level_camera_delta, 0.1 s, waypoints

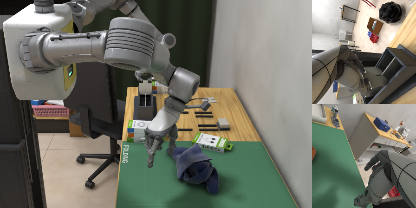R 31 622 940, -1 100 0, -70 -1 -72, 53, tips 11 4 134, 16 99 135, 7 47 80, -11 44 71. L -35 690 1716, 4 79 -61, 100 -1 5, 7, tips 17 -35 122, 18 -69 123, 7 -48 73, -11 -45 65. Base. Camera 1636, 1 43 90, 100 -2 0

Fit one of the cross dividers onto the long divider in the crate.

R500500500500500500500t500500500i500499500m500500500r500500500 L500517500500500501493t501497499i501503499m500500500r500500500 B500499500
